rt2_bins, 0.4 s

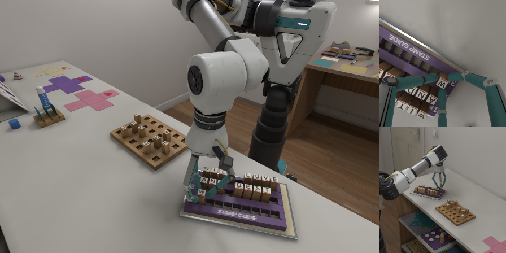R 661 34 55, 2 -3 -100, 45 -89 4, 23, tips 0 -18 199, 16 9 200, -16 9 200. Base. Camera 950 221 477, -66 -51 -56, -61 79 0

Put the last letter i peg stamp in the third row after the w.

0 128 128 138 128 128 128 216 128 127 128 129 128 128 127 129 127 128 128 128
